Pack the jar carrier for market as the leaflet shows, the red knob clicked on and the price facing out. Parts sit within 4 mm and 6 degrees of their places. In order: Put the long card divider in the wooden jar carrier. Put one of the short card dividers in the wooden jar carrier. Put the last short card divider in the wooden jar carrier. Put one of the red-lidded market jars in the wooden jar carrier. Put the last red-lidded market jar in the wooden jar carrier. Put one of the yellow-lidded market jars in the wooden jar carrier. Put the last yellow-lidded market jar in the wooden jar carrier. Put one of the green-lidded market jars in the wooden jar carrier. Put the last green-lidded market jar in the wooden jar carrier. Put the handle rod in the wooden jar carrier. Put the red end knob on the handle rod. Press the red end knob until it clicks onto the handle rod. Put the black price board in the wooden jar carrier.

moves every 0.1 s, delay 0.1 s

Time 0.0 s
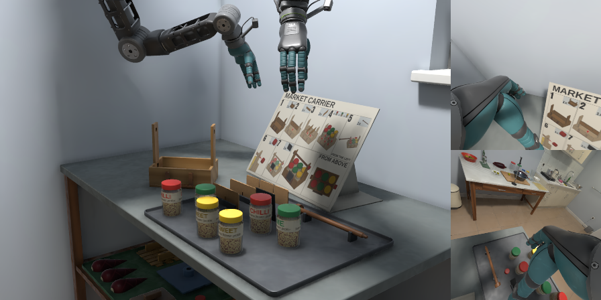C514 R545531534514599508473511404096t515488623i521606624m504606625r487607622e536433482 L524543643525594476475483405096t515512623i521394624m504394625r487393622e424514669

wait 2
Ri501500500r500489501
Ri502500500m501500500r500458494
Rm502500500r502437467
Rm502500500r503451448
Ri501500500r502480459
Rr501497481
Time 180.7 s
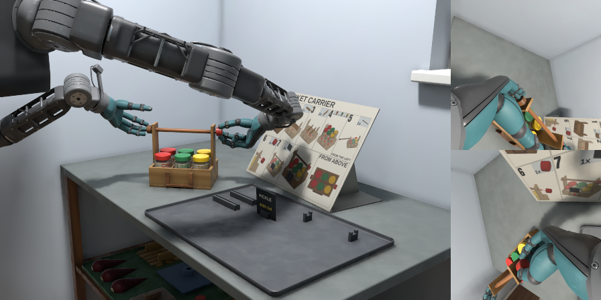C514 R498577607402501519509590542017t515529624i525560625m506562626r489544555e494525516 L441565606597522512523440423096t515512623i521394624m504394625r487393622e319579582

R501500502 Lm499505501
hold
R500500500
R500502499 Lm500504501
hold
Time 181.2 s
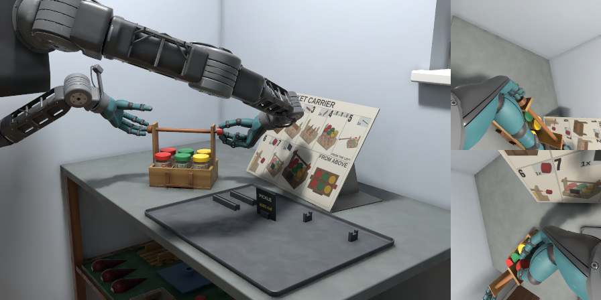C514 R499577607402501519509590542017t515529624i525560625m506562626r489544555e493525517 L441565606597522512523440423096t515512623i521394624m503395625r487393622e319579582

R498500501 Lm500503501
R497499501
R498500500 Lm500502501
hold
R500500500 Lm501503500
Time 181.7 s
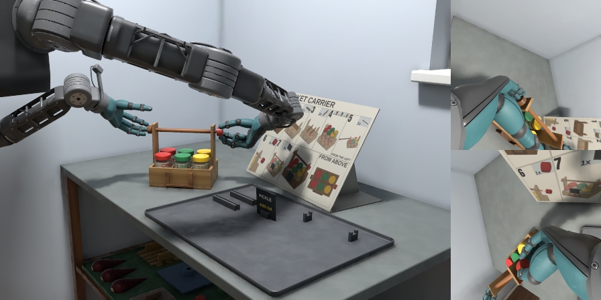C514 R499577607402501519509590542017t515529624i525560625m506562626r489544555e493525517 L441565606597522512523440423096t515512623i521394624m503394626r487393622e319579582

R500500500
R500501499
R500500498 L501499500500500499500
R500499498 Lm500502501
R499499500 L501500499
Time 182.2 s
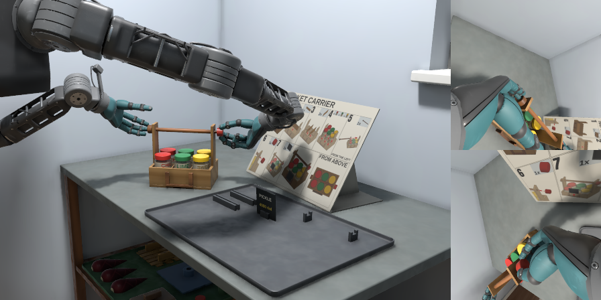C514 R499577606402501519508590542017t515529624i525560625m506562626r489544555e494525517 L441565606597522512523440423096t515512623i521394624m504395625r487393622e319579582

R499500500t502516496i498493498m500491497 Lm500499500
R498500501t502515496 Lm500498499
R498500500 Lm500498499
R497500501 Lm500498500
R497500500
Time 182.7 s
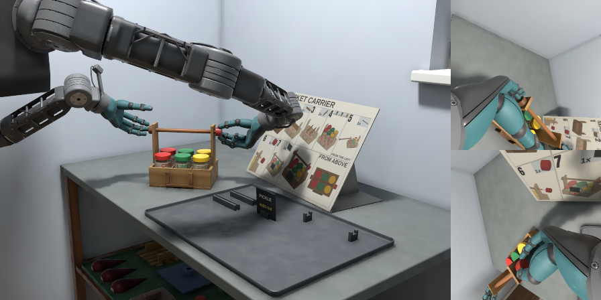C514 R498577606402501519508590542018t516528624i524561625m507562626r489544555e494525516 L441565606597521512523440423096t515512623i521394624m504395625r487393622e319579582

R497500500
R498500500
R497500501
R497500501
R496500501t501517495i498492497m499491496
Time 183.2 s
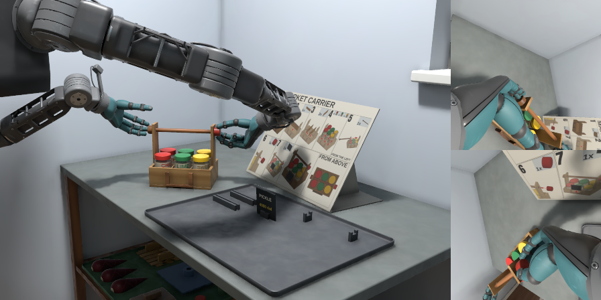C514 R497577607402501519509590542018t516528624i524561625m507562626r489544555e494525515 L441565606597521512523440423096t515512623i521394624m504393626r487393622e319579582

R495500501t501519494i498491497m499490496 Lm500501500
Rt501521493i498490496m499489495
R495500501500501500500t501522492 Lm499502500
Rt501522493
hold
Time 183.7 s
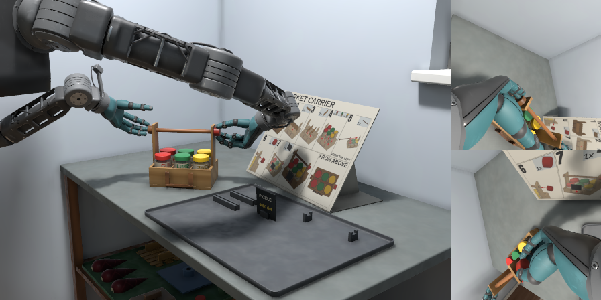C514 R496577607402501520509590542017t516529624i524560625m506562626r489544555e494525514 L441565606597522512523440423096t515512623i521394624m504393625r487393622e319579582

R496501501
Lm500502500
R499500500500500500500 L499500500
hold
Lm500502501
Lm500501500
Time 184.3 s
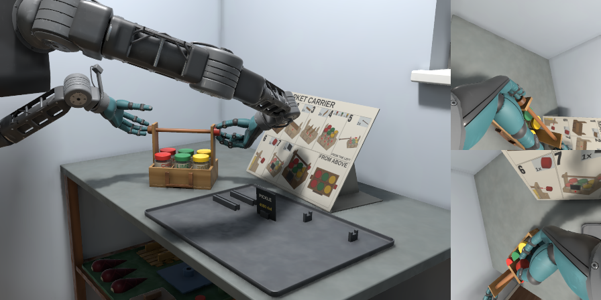C514 R497577607402501520510590542017t516529624i524560625m506562626r489544555e494525514 L441565606597521512523440423096t515512623i521394624m504394625r487393622e319579582

Lm500500501
Rt500511497i499495499m500494498
Rt499500500i500499500m500499500
Rt500498500i500502500m500502500
Rt500496500i500504500m500504500 Lm500500499
Rt500492500i500510500m500511500r500499503
Ri500510500m500509499r501497506
Rt500497500i500506500m500505499r501497506
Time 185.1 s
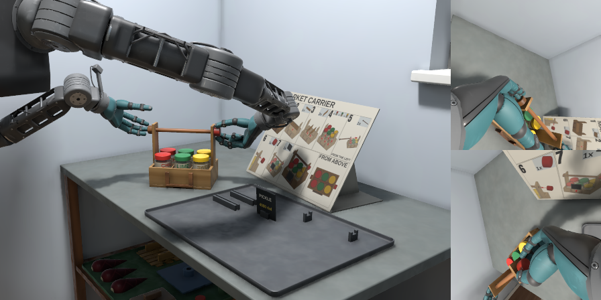C514 R496577607402501520510590542028t515523624i524566625m506568626r489543556e494525514 L441565606597521512523440423096t515512623i521394624m504394625r487393622e319579582

Rt500501500r500498506
R505500499r500500505
R513500498
R516504500500499500500
R513512504500498500500r500500501
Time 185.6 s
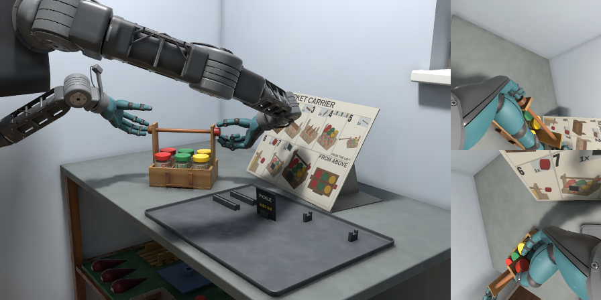C514 R498577606402501520510590542036t515521624i524572625m506573625r490540565e494525515 L441565606597521512523440423096t515512623i521394624m504394625r487393622e319579582

R505516506500497501500
R498514506500497501500
R495509504 L502500499
R495504502 L505499498
R495501501 L508499498500500499500
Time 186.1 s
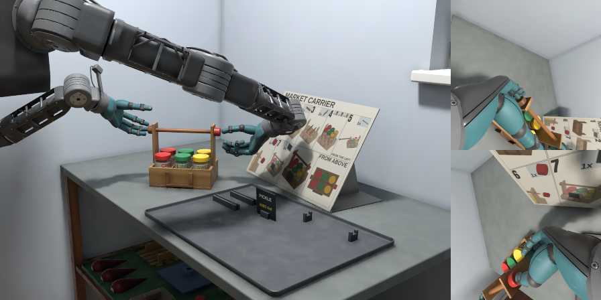C514 R501583608401500516507590542036t515521624i524572625m506573625r490540566e489528527 L441565606597521512523440423096t515512623i521394624m504394625r487393622e319579582

R494500501 L509499498m500501501
R493501502 L510500498m500504502
R491501503 L512500499m500506503
Rt499500500 L511500499m500509503
R491501503t498500500 L509500499m500512504
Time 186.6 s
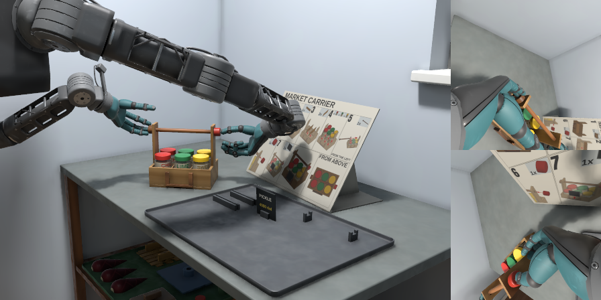C514 R500583608401500517507590542036t516521624i524572625m506573625r490540566e490528525 L443564605596523514525441424096t515512623i521394624m504385623r487393622e323579580

Lm500515505
R491501503499499499500t498499501 Lm500517505
Lm500519505
Lm500521505
R492502504500499499500 L505500499m500522505
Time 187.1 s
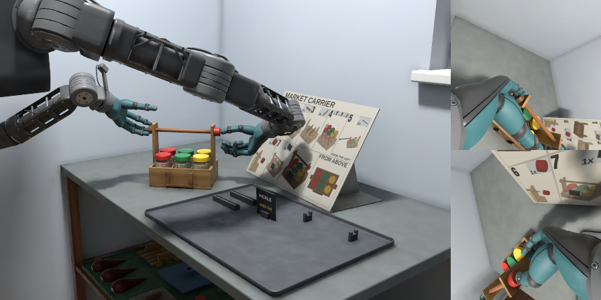C514 R500583608401500517507591542035t516522624i524572625m506573625r490540566e490528525 L444565606596524515526441424096t515512623i522394624m504385623r487393621e324579580

R497502503 L496500500i499500500m500524505
R503502502t497498501 L485499502m500525505r501500500e478499507
R512501497500499497500 L477500504500502498500m500522503e472499509
R520500492500500496500 L475500505501501500500m501514501
R517499493t501501499 L483501504m500491499
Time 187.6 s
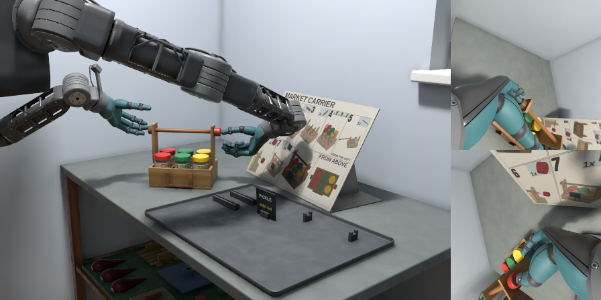C514 R501583608401500516506591542037t514521625i524572625m506573625r490540566e488528529 L440564606597522513524440423096t515512623i521394624m504405628r488393622e317579581

Rt502501499 Lm500484498
Lm500486498
Lm500493498
hold
Rt500499501i499502501m500499500
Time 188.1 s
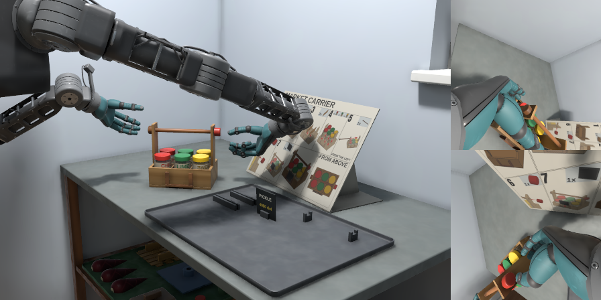C514 R506583606401503516509590542036t515521624i524572625m506573625r490540566e487528532 L434565607597522513524441423096t515512623i521394624m504394625r488393622e313578582

Rt500492502i498510502m500491496
Rt500481501i496522501m499479480
Rt500473499i495527498m500473461
Rt500476497i494522496m501483458
Ri495511497
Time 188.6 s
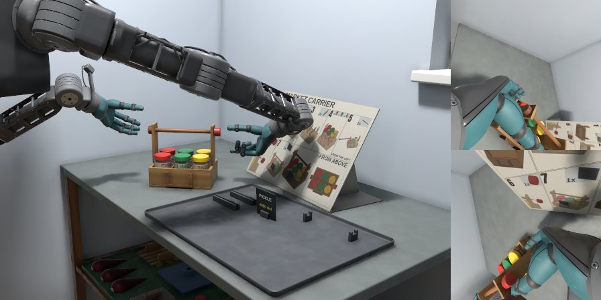C514 R506583606401503516509590542060t515497625i519598626m505545593r490540566e487528532 L434565607597522513524441423096t515512623i521394624m504394625r488393622e313578582

Ri497504499m500498491
Rm500500497
hold
hold
R501500491501500496500t501516502i500489502 L496503505502498503500
R501499483501499491500 L492506510504497506500
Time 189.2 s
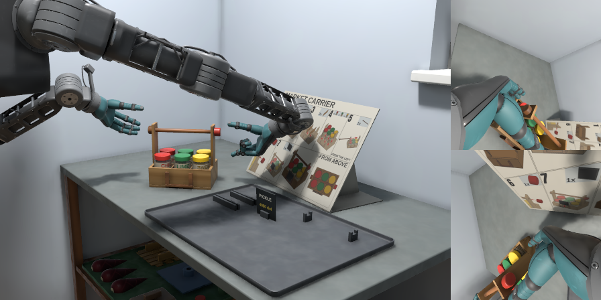C514 R506583606401503516509590542071t515488623i515606624m506544575r490540566e487528532 L434565607597522513524441423096t515512623i521394624m504394625r488393622e313578582

R502499475501499489500t500514500i500487500 L490507511506497508500
R500498474502499487500t500509500i500489500e517484448 L488508513506496510500
R498499469502499484500t500511500i500489500 L484508517508495512500
R497498463503499482500t500513500i500488500 L482509518508494514500e499499508
R496499459503499481500t500511500i500489500 L480510518508494515500e499499509
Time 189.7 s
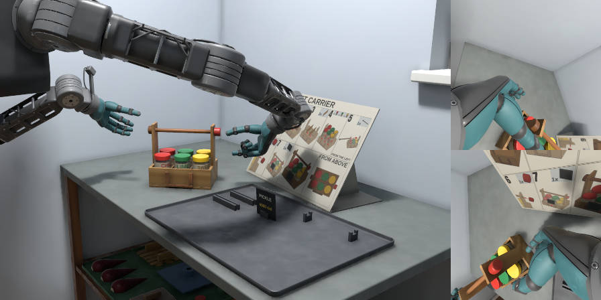C514 R506584595404522514526585545040t515510625i515585626m506544575r490540566e496521506 L428569614591535522537453420096t515512623i521394624m504394625r488393622e312578584

R495499460503499480500t500509500i500488500 L478509519508493516500e499499507
R495499461502499480500t500501500i500499500 L476509518507493516500e499499505
R496499461502499481500t500504499i500493499m500500499r500500499 L475508516506493516500e499499505
R495499461503498481500i500495500r500499500 L475508515506493517500e498500505
R495499461503498481500t500505499i500494499r500500499 L474507514506493517500e499500499
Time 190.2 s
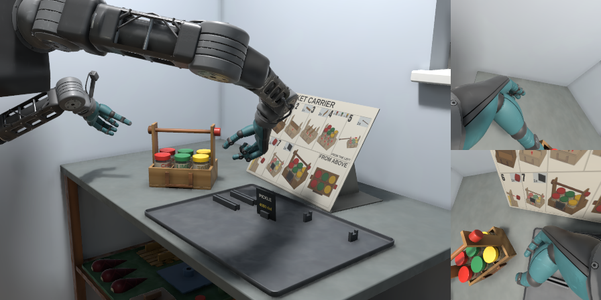C514 R505584575416553515553570549022t515521625i515573625m506544574r490541566e496511478 L417574623576554536555476420096t515512623i521394624m504394625r488393622e311577587

R495499460502498481500t500513497i501488497m500500498r500500498 L474507512505493516500e499501485
R496500461502499481500t499500500i500498500m500500501r500500501 L476507510503493515500e499502475
R498500462503499480500t500505499i500493499m500500499r500500499 L480505508502494513500e500501478
R503500465503499480500t500495502i499506502m500500501r500500501 L486503506502496509500e500501489
R509500468503499481500m500500501 L493501504
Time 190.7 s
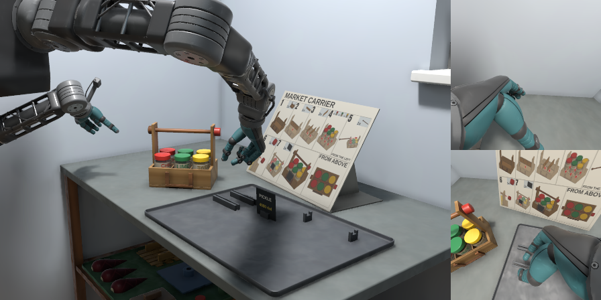C514 R504585555439577516572546553009t515529623i516563624m506544573r490540565e487501456 L404578630555569548567498426096t515512623i521394624m504394625r488393622e310578581

R515501470502499481500 L498501502501499501500
R521502472502498481500i500502500
R525502475503498480500
R528503475503499480500
R528502475503499480500
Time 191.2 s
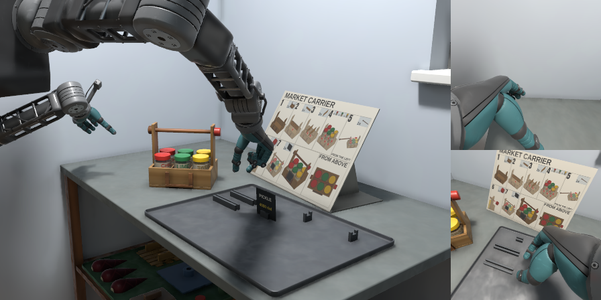C514 R513586540468593519581517556015t515526625i515568626m506544574r490540566e478494444 L402579631551570550569502427096t515512623i521394624m504394625r488393622e310578580

R528502475502499481500
R526502478502499482500
R522502482502499485500
R515502488502500489500
R507501494
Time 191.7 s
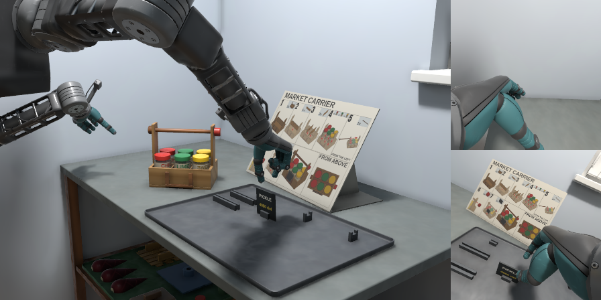C514 R527587529497597522581489558015t515525625i515568625m506544574r490540566e472493439 L402579631551570550569502427096t515512623i521394624m504394625r488393622e310578580

R502500498500500498500
hold
hold
R500506500501499499500
R499513501502499498500
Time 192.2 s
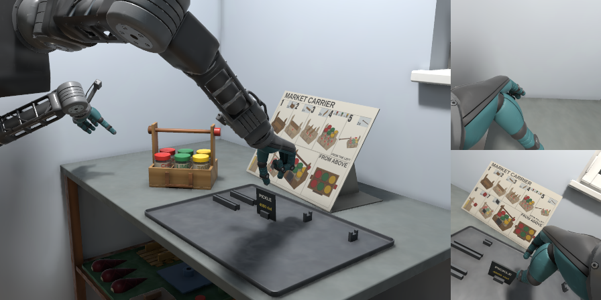C514 R529588527502597523580484558015t515525625i515568625m506544574r490540566e471494437 L402579631551570550569502427096t515512623i521394624m504394625r488393622e310578580

R499521502502499498500
R499525503
R500524502
R500520502
R500512500
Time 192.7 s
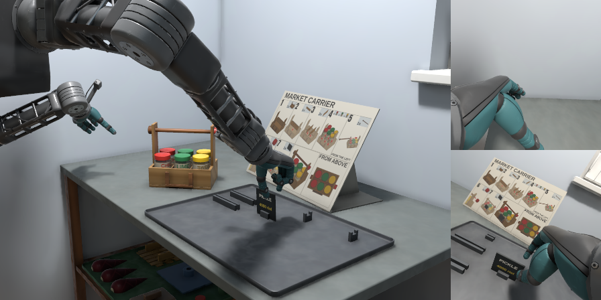C514 R529597528504597525579481559015t515525625i515568625m506544574r490540566e472501439 L402579631551570550569502427096t515512623i521394624m504394625r488393622e310578580

hold
hold
hold
hold
Rt500506500i500495500
hold
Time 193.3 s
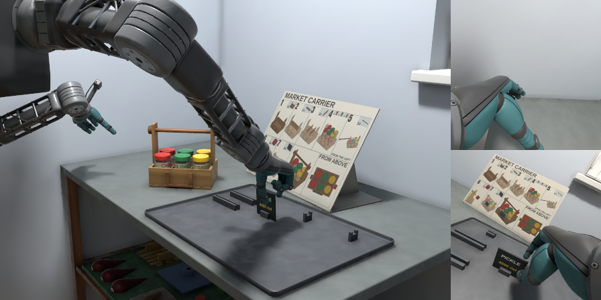C514 R529600528504597525579481559015t515526625i515568625m506544574r490540566e473503439 L402579631551570550569502427096t515512623i521394624m504394625r488393622e310578580

Rt500506500i500495500
Rt500505500i500494500
Rt500505500i500495500
Rt500505500i501494500
Rt500505500i501494500
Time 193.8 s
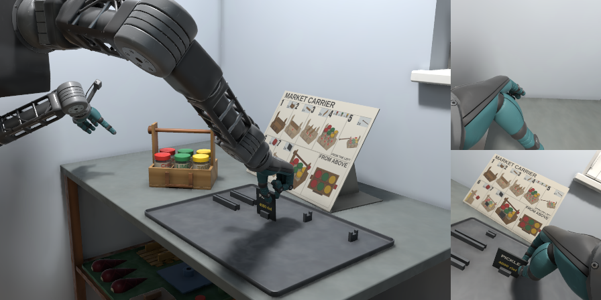C514 R529600528504597525579481559002t515534625i516560626m506544574r490540566e473503439 L402579631551570550569502427096t515512623i521394624m504394625r488393622e310578580

Rt500505500i501494500
Rt500505500i501494500
Rt500503499i500496499
Rt500507497i501492497m500500498r500500499
Rt501512495i502490496m500500497r500500497
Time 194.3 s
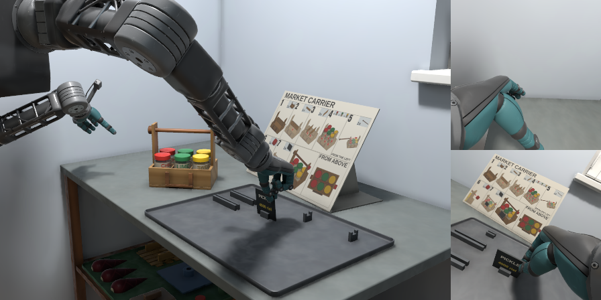C514 R529600528504597525579481559000t515538625i516552626m506544574r490540566e473503439 L402579631551570550569502427096t515512623i521394624m504394625r488393622e310578580

Rt501514495i501491496m500500497
Ri501492496m500500497r500500497
R500500500t501513496i501493497m500500497r500500497
Ri501493497m500500497
Ri501493497m500500497r500500497
R500499500
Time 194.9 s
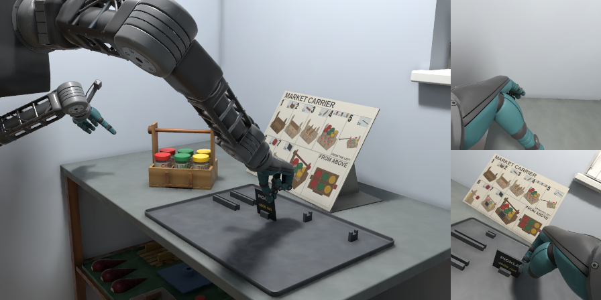C514 R529600528504597525579481559000t515538625i517551625m506544569r490540561e473503439 L402579631551570550569502427096t515512623i521394624m504394625r488393622e310578580

R500495500m500500497r500501497
R500488500
R500480499m500500497r500501498
R500475500
R500476500
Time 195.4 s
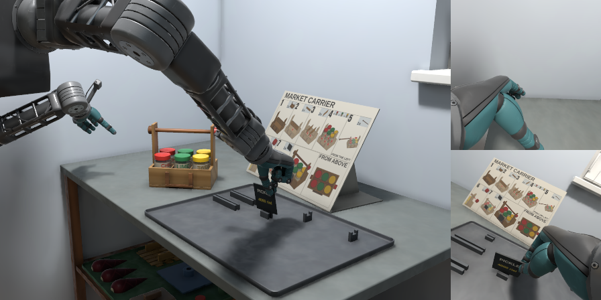C514 R529595528504597525579481559000t515538625i517550625m506544564r490541557e472501438 L402579631551570550569502427096t515512623i521394624m504394625r488393622e310578580

R500480500t502513495i501493497m500501499r500502499
R500488500
hold
hold
hold
R489500513499496501500
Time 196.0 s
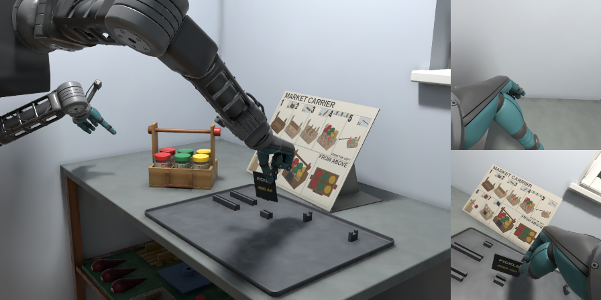C514 R529588528504597525579481559000t515538625i517550625m506545563r490543555e470495437 L402579631551570550569502427096t515512623i521394624m504394625r488393622e310578580

R477499526498492502500
R467498538497489502500
R464498541497488502500
R462498544497488503500
R462498544497488503500
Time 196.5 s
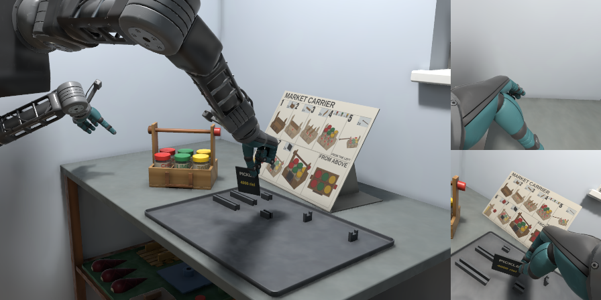C514 R518587541499598522571485569000t515538625i517550625m506545563r490543555e475495442 L402579631551570550569502427096t515512623i521394624m504394625r488393622e310578580

R462498544496487503500t503514495i501494497
R462498543496487503500
R461498544497487503500
R462498544497487503500
R462498544497487503500
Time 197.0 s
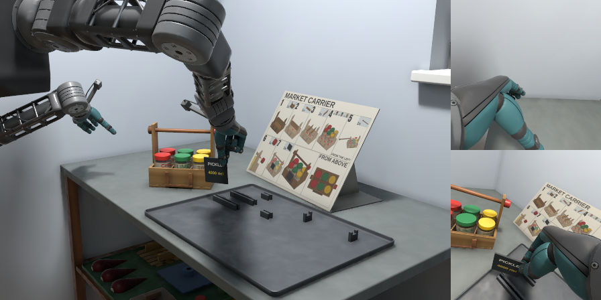C514 R498586563490598515555493583000t515538624i517550625m506545563r490543555e486501454 L402579631551570550569502428096t515512623i521394624m504394625r488393622e310578580

R463498543497488502500e520514541
R463498543497488502500e519512545
R464498542497488502500e517510547
R468499536497489503500
R476499528498492502500
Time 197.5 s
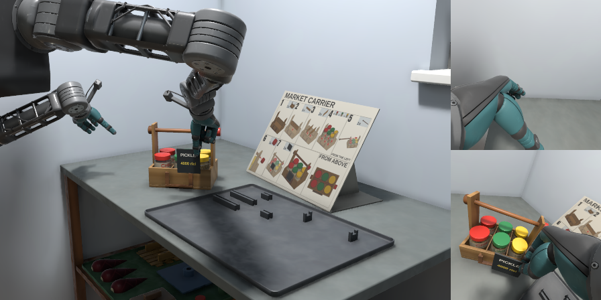C514 R479586584483598506535500594000t515538624i517550625m506545563r490543555e495508474 L402579631551570550569502428096t515512623i521394624m504394625r488393622e310578580

R487499515499496501500
L500500499
hold
R500500500
hold
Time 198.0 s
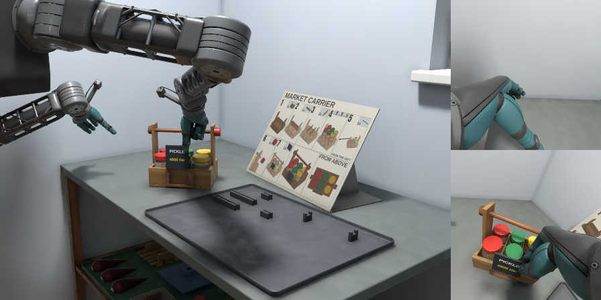C514 R472585592481598503528503596000t515538624i517550625m506545563r490543555e497510483 L402579631551570550569502427096t515512623i521394624m504394625r488393622e310578580

R501502501501500500500
R503505501503499499500
R503505501507499498500
R502503501512500497500t504514495i501495497
R500501500514500498500
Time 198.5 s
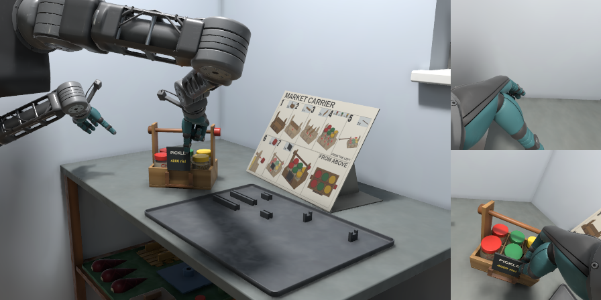C514 R473587592482598507528498596000t515538624i517550625m506545563r490543555e497510482 L402578631551570550569502427096t515512623i521394624m504394625r488393622e310578580

R500501500513500498500
R500499501509500499500
hold
R500499501502500500500
hold
